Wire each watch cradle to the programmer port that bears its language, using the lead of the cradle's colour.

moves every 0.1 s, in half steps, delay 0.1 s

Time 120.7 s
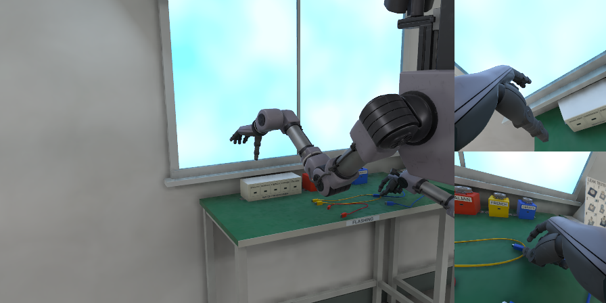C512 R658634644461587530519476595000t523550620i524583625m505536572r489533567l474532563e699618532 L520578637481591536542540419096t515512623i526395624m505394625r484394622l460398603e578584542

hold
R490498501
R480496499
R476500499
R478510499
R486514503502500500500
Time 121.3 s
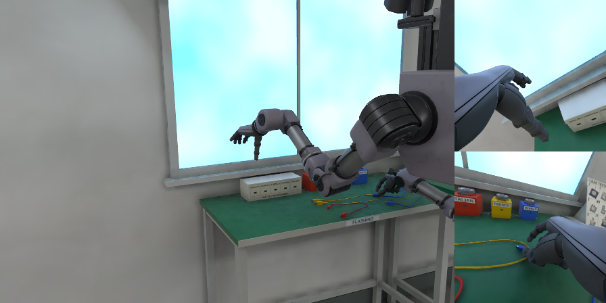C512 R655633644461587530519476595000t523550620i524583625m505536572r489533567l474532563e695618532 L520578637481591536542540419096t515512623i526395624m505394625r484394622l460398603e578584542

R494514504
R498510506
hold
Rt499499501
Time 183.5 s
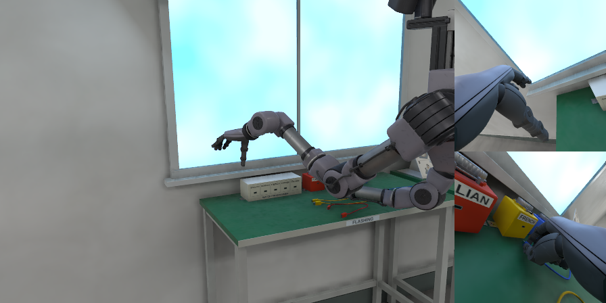C512 R630636674517588543539453579000t527555617i523571625m505566624r489533567l474531562e666610572 L504578613472591529563540434096t515512623i526395624m505394625r484394622l460398603e585584537

R500468500t495504498m500512503
R500468500t494506497m500516503
R500478500t496510495m500504501
R500490500t499512494m500496499
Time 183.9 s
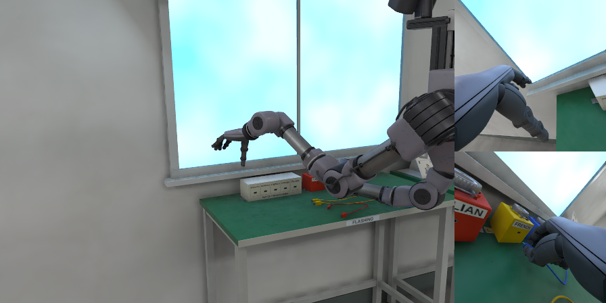C512 R630631674517589543539454580005t522553619i523570625m505576627r489533567l474531562e665610572 L504578613472591529563540434096t515512623i526395624m505394625r484394622l460398603e585584537

Rt504511494m500492499
hold
hold
hold
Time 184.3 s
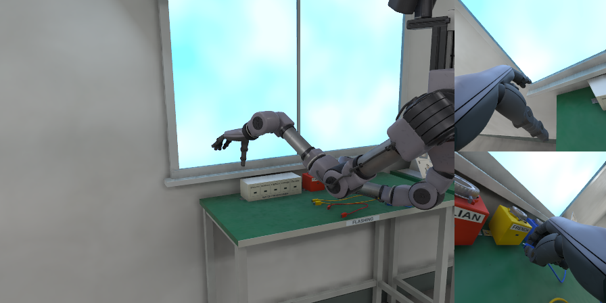C512 R630629674517589543539454579003t522553618i523570625m505572626r489533567l474531562e665610572 L504578613472591529563540434096t515512623i526395624m505394625r484394622l460398603e585584537

R500498500
R502490500497500503500
R506480501494502507500
R511464505493506515500
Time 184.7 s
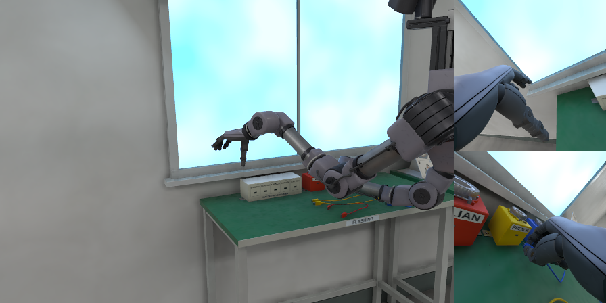C512 R630629674516589543540455580002t523553618i523570625m505571626r489533567l474531562e665610572 L504578613472591529563540434096t515512623i526395624m505394625r484394622l460398603e585584537

R515452507487510522500
R518446510484512527500
R521446509483512529500
R521450507481512528500
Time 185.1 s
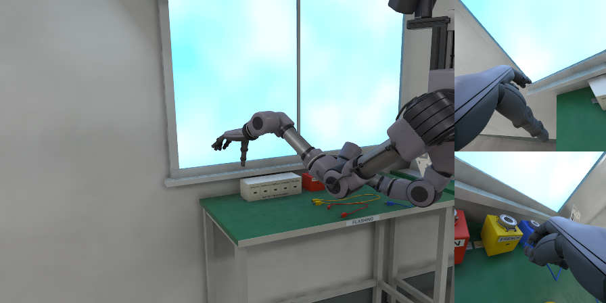C512 R633620675505594534550468580002t523553618i523570625m505571626r489533567l474531562e665608577 L504578613472591529563540434096t515512623i526395624m505394625r484394622l460398603e585584537

R521452507481512530500
R521458509481512528500
R522462509479512528500
R522466509479514530500
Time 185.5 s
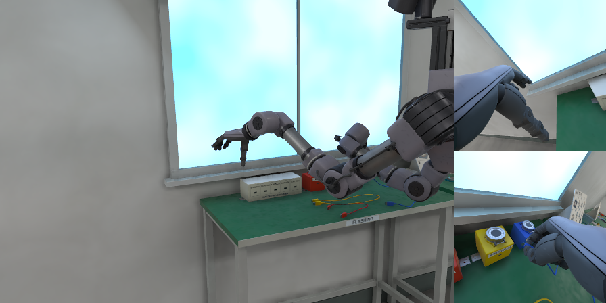C512 R636611676487597522561490578002t523553618i523570625m505571626r489533567l474531562e667606586 L504578613472591529563541434096t515512623i526395624m505394625r484394622l460398603e585584537

R522472509479512530500
R522478509479512530500
R523482507479512528500
R521488507479512528500
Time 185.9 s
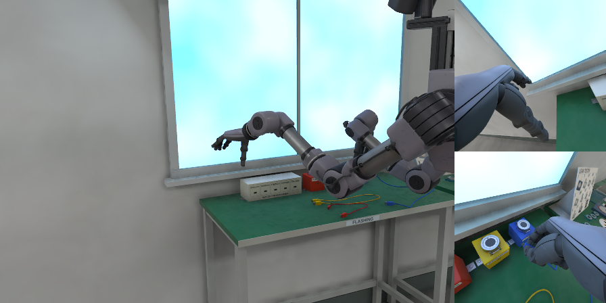C512 R640605677467594510567516572002t523553618i523570625m505571626r489533567l474531562e674602597 L504578613472591529563540434096t515512623i526395624m505394625r484394622l460398603e585584537

R522492509479512530500
R522498509479510530500
R525504508477510530500
R523510507477510530500
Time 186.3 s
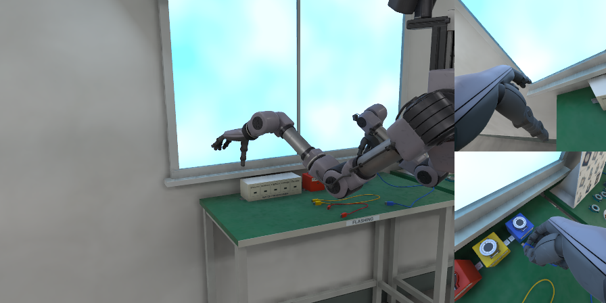C512 R644603679449586500567540562002t523553618i523570625m505571626r489533567l474531562e687599606 L504578613472591529563540434096t515512623i526395624m505394625r484394622l460398603e585584537

R523516507477510530500
R523522507477508530500
R523526507475508529500
R522532509475508529500
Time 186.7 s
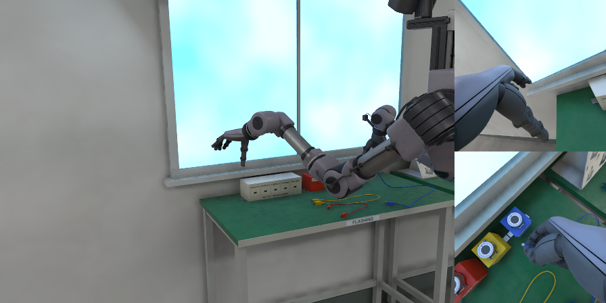C512 R648605680432573491560563549002t523553618i523570625m505571626r489533567l474531562e707595612 L504578613472591529563540434096t515512623i526395624m505394625r484394622l460398603e585584537

R521538509475506527500
R523548507473506529500
R523550507473506527500
R521554507476506525500
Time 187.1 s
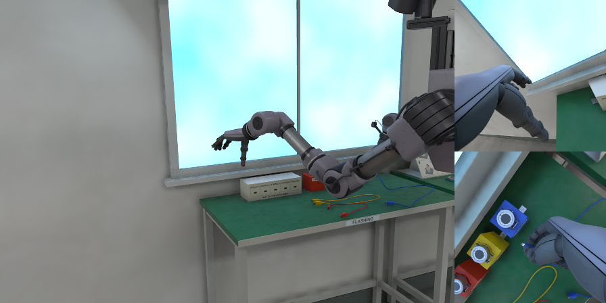C512 R652612681419556482548581533002t523553618i523570625m505571626r489533567l474531562e722588614 L504578613472591529563540434096t515512623i526395624m505394625r484394622l460398603e585584537

R517552508479506522500
R513542505484504517500
R510528502491502510500
R506516501
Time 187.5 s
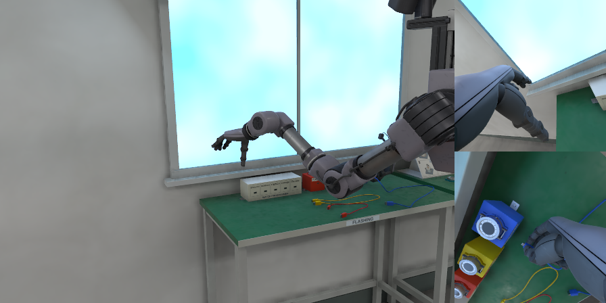C512 R655621682411539478536592518002t523553618i523570625m505571626r489533567l474531562e727586613 L504578613472591529563540434096t515512623i526395624m505394625r484394622l460398603e585584537

hold
hold
hold
R500500500498500500500
R500500502
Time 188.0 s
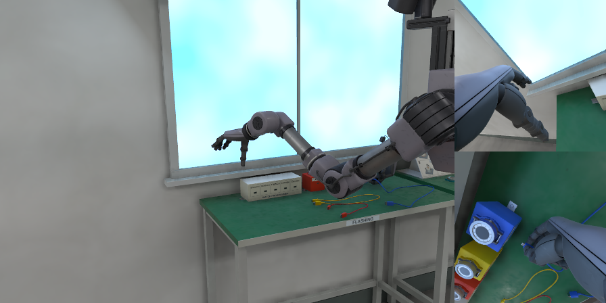C512 R656623682410537478534593517002t523553618i523570625m505571626r489533567l474531562e728586613 L504578613472591529563540434096t515512623i526395624m505394625r484394622l460398603e585584537

R496500507498504502500
R495504513498506502500
R493506521496508501500
R490506526494510501500
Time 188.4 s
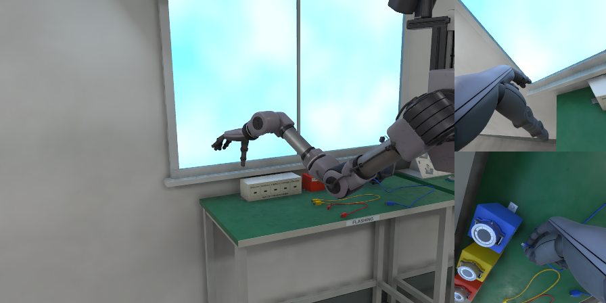C512 R655623684409536480534593514002t523553618i523570625m505571626r489533567l474531562e726587614 L504578613472591529563540434096t515512623i526395624m505394625r484394622l460398603e585584538

R490504526494510501500
R493502521
R497500512
R498502508
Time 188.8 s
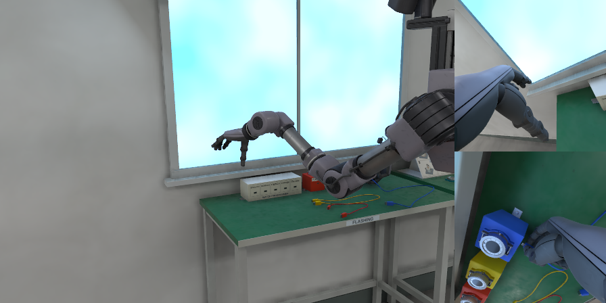C512 R653624689408535483534594509002t523553618i523570625m505571626r489533567l474531562e719587616 L504578613472591529563541434096t515512623i526395624m505394625r484394622l460398603e585584538

R497504503
R496504501
R500500500
R503494503
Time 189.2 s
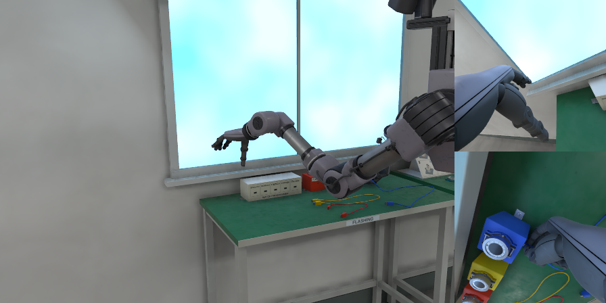C512 R653625690408535483534594509002t522553618i523570625m505571626r489533567l474531562e717587616 L504578613472591529563540434096t515512623i526395624m505394625r484394622l460398603e585584537

R502496502
R497502503
hold
R497500503
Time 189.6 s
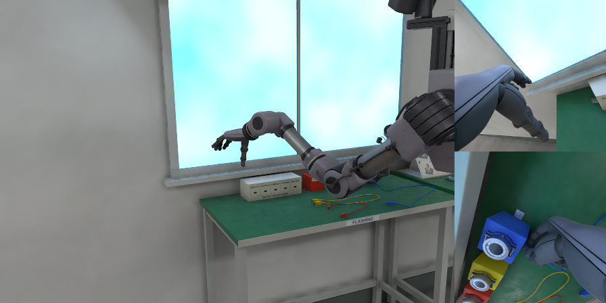C512 R653625690408535483534594509002t522553618i523570625m505571626r489533567l474531562e717587617 L504579613472591529563540434096t515512623i526395624m505394625r484394622l460398603e585584537

hold
hold
R499498506490500498500
R496498507483500494500
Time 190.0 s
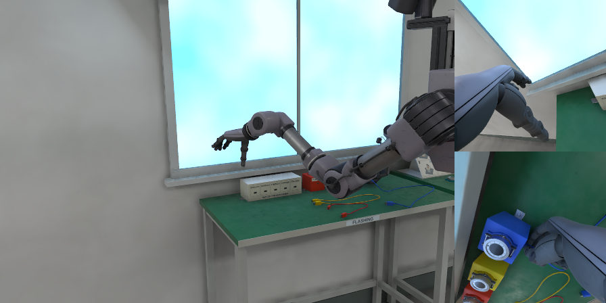C512 R653625690408535483534594509002t522553618i523570625m505571626r489533567l474531562e717587617 L504579613472591529563540434096t515512623i526395624m505394625r484394622l460398603e585584537

R494498507
R494498507t504510494m500498499
R495498511t507510494m500496498
R493496515t508510494m500495497
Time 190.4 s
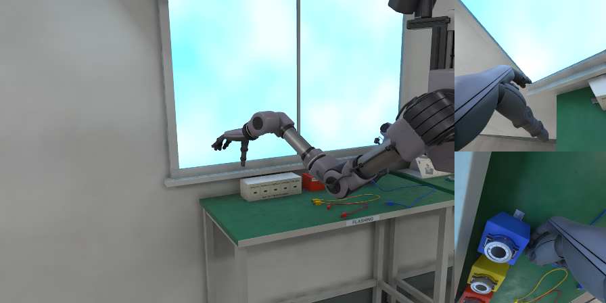C512 R653624691409536481537593502003t522553618i523570625m505572626r489533567l474531562e711585619 L504579613472591529563540434096t515512623i526395624m505394625r484394622l460398603e585584538

R490494516t508511494m500494497
R493496515500502500500t505511494
Rt504511494m500496499
R493496513
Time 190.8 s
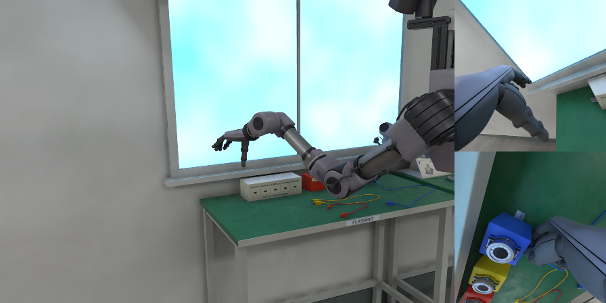C512 R652624692409537481537593501002t525552619i522569624m505569624r489533567l474531562e709584621 L504579613472592529563540433096t515512623i526395624m505394625r484394622l460398603e585584537

R496500507505500503500
R498502502509500504500
R498502500
hold
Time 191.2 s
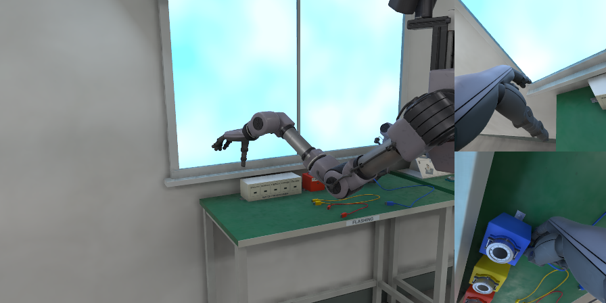C512 R653624692408536482536593503002t525552619i522569624m505568624r489533567l474531562e712585619 L504579613472592529563540434096t515512623i526395624m505394625r484394622l460398603e585584537

hold
hold
R498500502502508500500
R498502500504518501500
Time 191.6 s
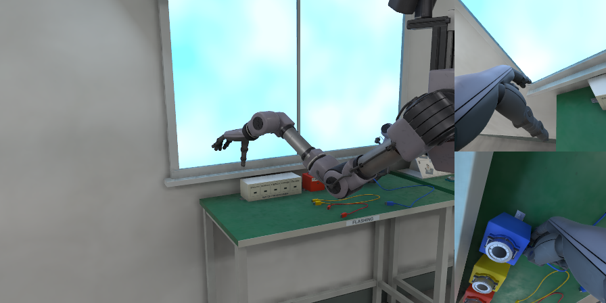C512 R653624691408536482536593504001t526552619i522569624m505568624r489533567l474531562e713586619 L504579613472591529563540434096t515512623i526395624m505394625r484394622l460398603e585584537

R497502497506528501500
R497502495506534501500
R497502493506532501500
R499502496504526501500
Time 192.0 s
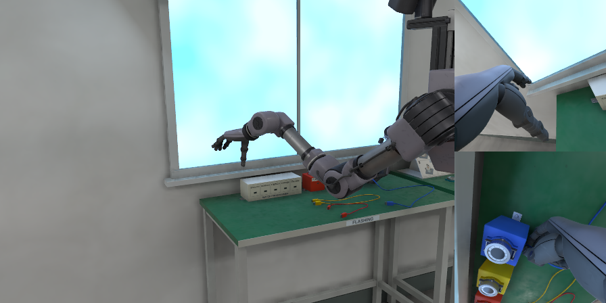C512 R652625691407536500536593501001t526552619i522568624m505568624r489533567l474531562e721589614 L504579613472591529563540434096t515512623i526395624m505394625r484394622l460398603e585584537

R500502498t497512494m500505502
Rt495513493m500508503
Rt493513493m500509504
Rm500501501
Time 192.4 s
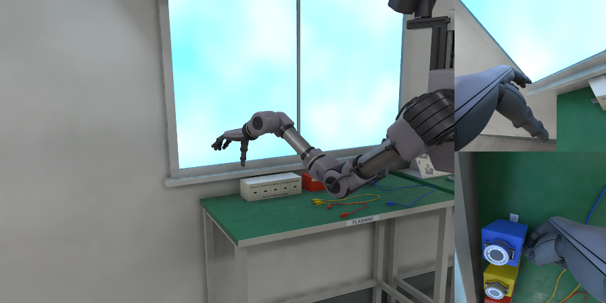C512 R652625691407535511535593499003t524552619i522569624m505571626r489533567l474531562e724590611 L504578613472591529563540434096t515512623i526395624m505394625r484394622l460398603e585584537

Rt500511494m500496499
Rt507510495m500494498
R500498502
R500498500500502500500
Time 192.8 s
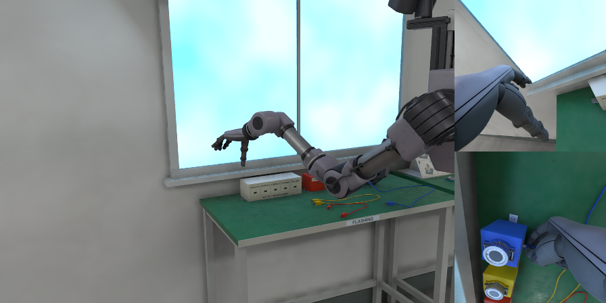C512 R652625691407535511535593499003t520553619i523570624m505573627r489533567l474531562e724590611 L504578613472591529563540434096t515512623i526395624m505394625r484394622l460398603e585584538

hold
hold
R501500504498490500500m500499499
R503500507494480499500t503511494m500499498
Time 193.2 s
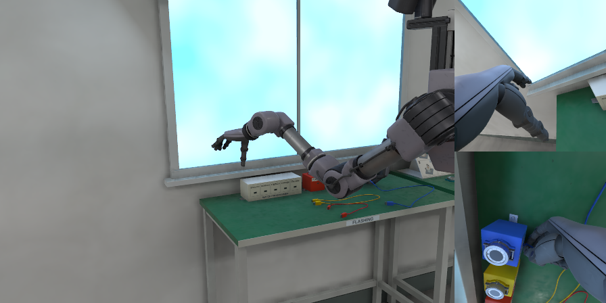C512 R652624691407535512535593498003t523553619i523570624m505570626r489533567l474531562e725590611 L504578613472591529563540434096t515512623i526395624m505394625r484394622l460398603e585584537

R502500509492472498500
R500500508490468498500t504511494
R501498506492470500500m500498499
R499498506492474500500t505511494m500498500
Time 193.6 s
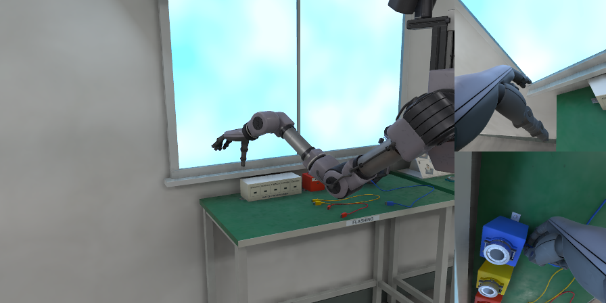C512 R652625691407536494537593500003t523552619i523569624m505570624r489533567l474531562e718588616 L504579613472591529563540434096t515512623i526395624m505394625r484394622l460398603e585584537

R498500508496484499500
R494498509
R493496513t498512494m500501502
R490494516t497512494m500502502
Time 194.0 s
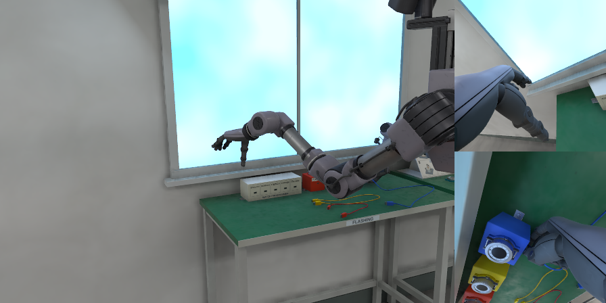C512 R653624691409536481537593501002t526552619i522569624m505569625r489533567l474531562e711585620 L504579613472591529563540434096t515512623i526395624m505394625r484394622l460398603e585584537

R489494520t497512494
R489492520m500500499
R489490520t505510494m500498498
R489490522t511510494m500495497
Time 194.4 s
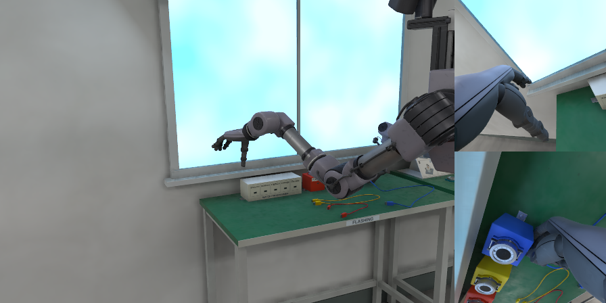C512 R652624693409536480537593500003t519553619i523570624m505572627r489533567l474531562e707584621 L504579613472592529563540434096t515512623i526395624m505394625r484394622l460398603e585584538

hold
Rt507511494m500498500
R492492517506500501500t509511494m500498501
R496494509507500504500t512510494
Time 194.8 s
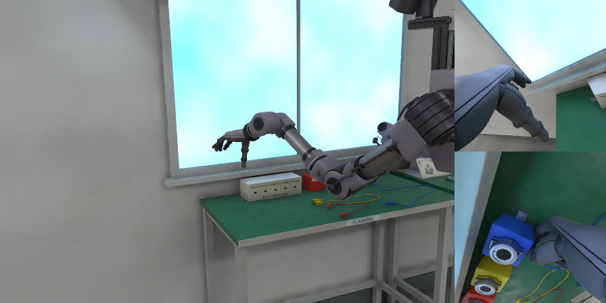C512 R652624693409536480537593500003t520553619i523570624m505571625r489533567l474531562e706583622 L504579612472592529563540433096t515512623i526395624m505394625r484394622l460398603e585584537

R499498504507500504500t513510494m500496500
R500500500507500504500t513511493m500496499
R500500502m500497498
hold
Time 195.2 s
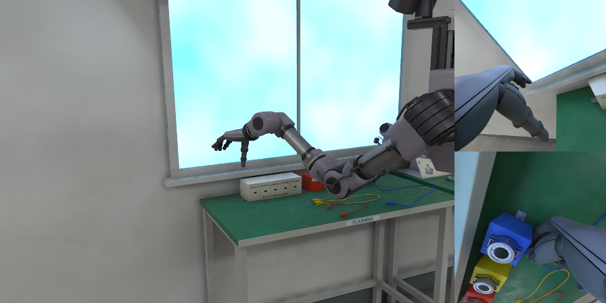C512 R652624692408536482536593503002t525551620i522569624m505569626r489533567l474531562e711585620 L504579613472592529563540434096t515512623i526395624m505394625r484394622l460398603e585584537

R498498510502500500500
hold
hold
R499498506
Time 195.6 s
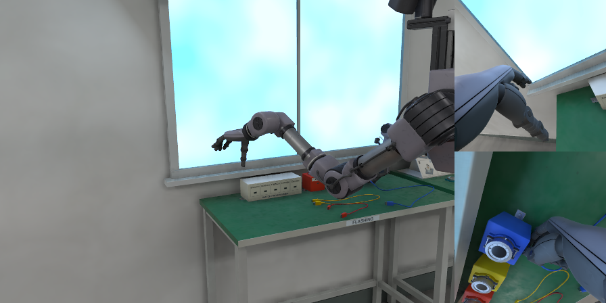C512 R652625691408536482536593504002t527551620i522568624m505567624r489533567l474531562e712586619 L504579613472592529563540434096t515512623i526395624m505394625r484394622l460398603e585584537

R500498502
R500498500t497514493m500504501
R500498500t492514493i499487496m500503501
Rt489514493
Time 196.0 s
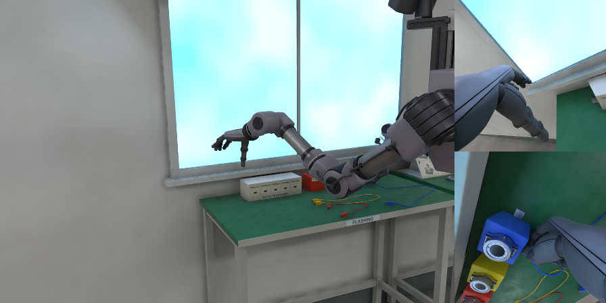C512 R652625690408536482536593504001t530551619i522568624m505568624r489533567l474531562e714586618 L504579613472591529563540434096t515512623i526395624m505394625r484394622l460398603e585584537

Rt491513493
hold
Rt505512493m500496499
hold
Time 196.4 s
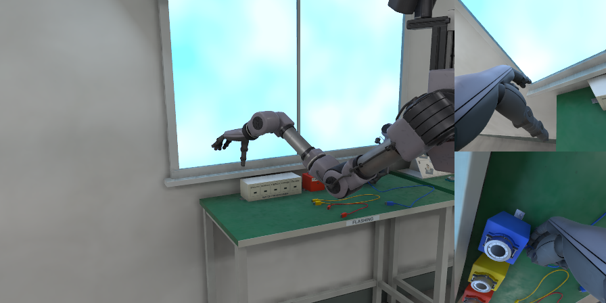C512 R652624691408536482535593504003t515553619i522569624m505573626r489533567l474531562e714586618 L504578613472591529563540434096t515512623i526395624m505394625r484394622l460398603e585584538

hold
R500500498t509512493m500497499
R500502498t511511493m500497499
Rt512511493m500496499
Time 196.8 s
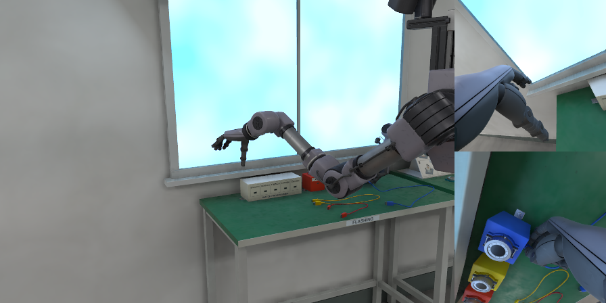C512 R652624690408536482535593504003t521552619i523569624m505571625r489533567l474531562e714586618 L504578613472591529563540434096t515512623i526395624m505394625r484394622l460398603e585584537

Rt507511494i499486496m500499500
Rt497510495i499487496m500501500
Rt489510495i499489497
hold
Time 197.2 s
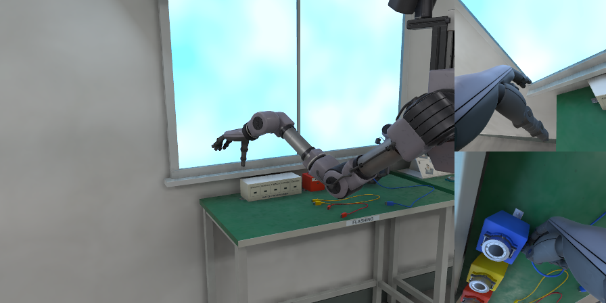C512 R653625690408536482536593504000t531553618i522568624m505568625r489533567l474531562e714586618 L504579613472591529563540434096t515512623i526395624m505394625r484394622l460398603e585584537

hold
hold
Rt501510494m500498500
Rm500496500
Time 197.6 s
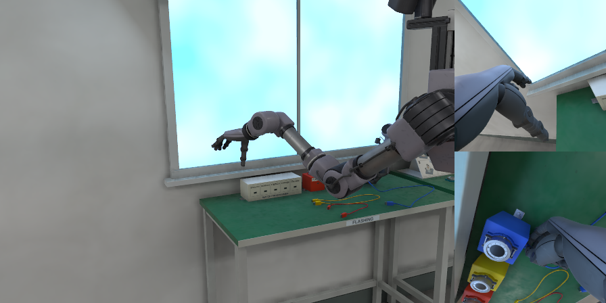C512 R652625690408536482535593504003t520553619i523570625m505572625r489533567l474531562e714586618 L504579613472591529563540434096t515512623i526395624m505394625r484394622l460398603e585584537

Rm500494499
Rt502510495m500492498
Rm500491497
hold
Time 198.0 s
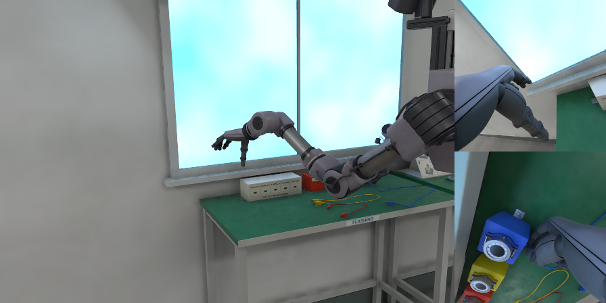C512 R652625690408536482535593504002t520553619i523570625m505570626r489533567l474531562e714586618 L504578613472591529563540434096t515512623i526395624m505394625r484394622l460398603e585584537

hold
hold
R501500494
R503500488
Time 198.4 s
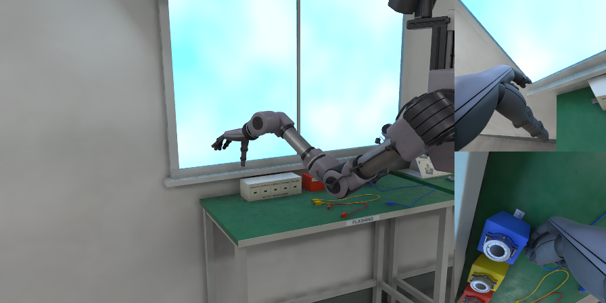C512 R652625690408536482535593504002t521552619i523570625m505568625r489533567l474531562e714586618 L504578613472591529563540434096t515512623i526395624m505394625r484394622l460398603e585584537

R504500482503498495500
R505500479507494489500
R501498480513490480500
R498498481516488475500
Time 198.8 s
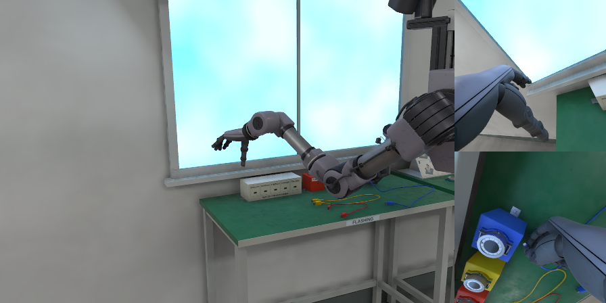C512 R653625687410539481539592507002t521552619i523570625m505568625r489533567l474531562e717588616 L504579613472591529563540434096t515512623i526395624m505394625r484394622l460398603e585584537

R493498484519486472500
R493500484519486472500
R493500486519486472500
R493500486519486470500
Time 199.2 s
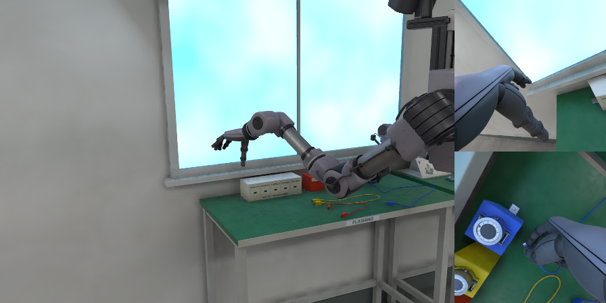C512 R653625683421558480554581523001t521552619i523570625m505568625r489533567l474531562e713592613 L504578613472591529563540434096t515512623i526395624m505394625r484394622l460398603e585584538

R493500486519486470500
R493502486519486470500
R493504486517486469500
R493506484517486469500
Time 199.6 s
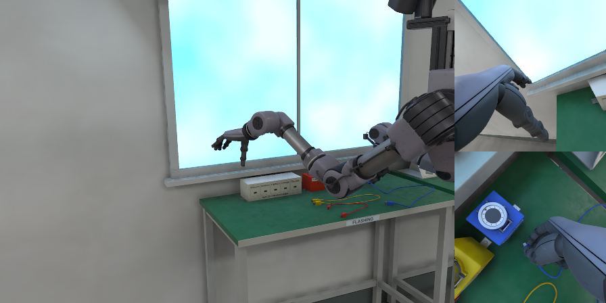C512 R653626681438576482567563539001t522552619i523570625m505568625r489533567l474531562e703597609 L504578613472591529563540434096t515512623i526395624m505394625r484394622l460398603e585584538

R493506486519486472500
R493506486519484470500
R495506487519484470500
R493506486519486470500
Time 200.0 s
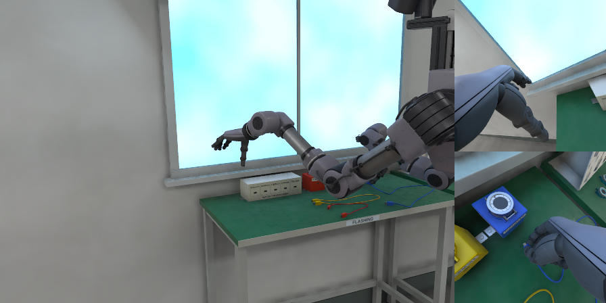C512 R652627678458590488573542554001t522552619i523570625m505568625r489533567l474531562e692602603 L504579613472591529563540434096t515512623i526395624m505394625r484394622l460398603e585584538

R494508488519486470500
R494510488519486470500
R494510488519486470500
R494510488521486470500
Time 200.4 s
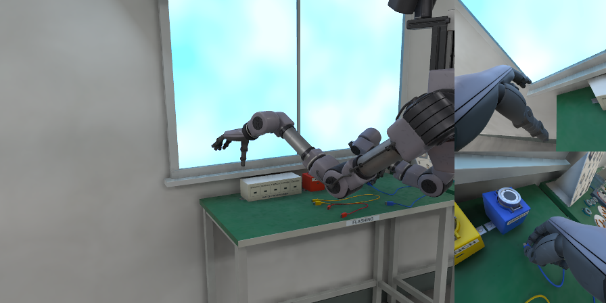C512 R652629676479598497573518566001t522552619i523570625m505568625r489533567l474531562e683606595 L504578613472591529563540434096t515512623i526395624m505394625r484394622l460398603e585584538

R494510490521486472500
R494512490519486470500
R496512491519486470500
R495510493519486472500
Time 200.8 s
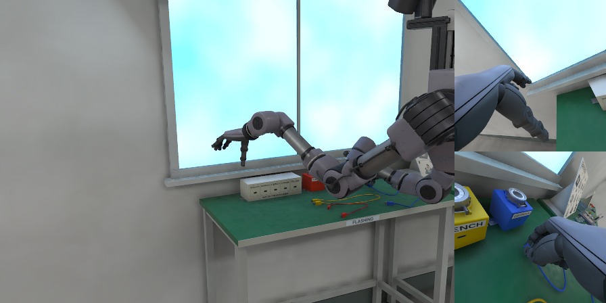C512 R651631674500599510567493574001t522552619i523570625m505568625r489533567l474531562e678610586 L504578613472591529563540434096t515512623i526395624m505394625r484394622l460398603e585584538

R495512493518488475500
R495514495515490481500
R498512498509494488500
R500508500
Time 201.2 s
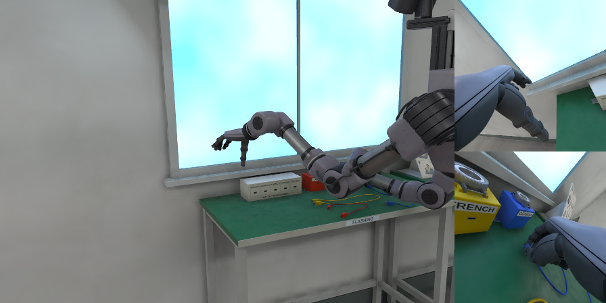C512 R651633673516596523558472577001t522552619i523570625m505568625r489533567l474531562e676612578 L504578613472591529563540434096t515512623i526395624m505394625r484394622l460398603e585584538

hold
hold
hold
Rt501489505i501507500m500508500
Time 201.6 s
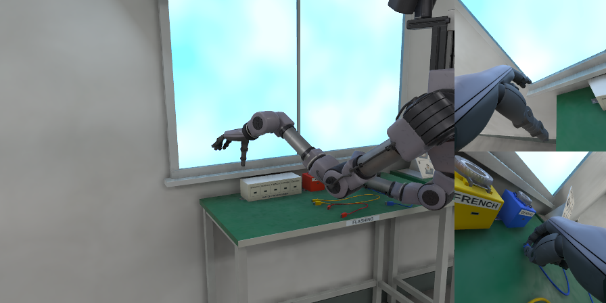C512 R651634673518595524556470577001t522552619i523570625m505568625r489533567l474531562e676612578 L504578613472591529563540434096t515512623i526395624m505394625r484394622l460398603e585584538

Rt502480507i501516501m500513501
Rt503472508i502517501m500513501
Rt503473506i502517500m500513500
R499508496t501476504m500512499
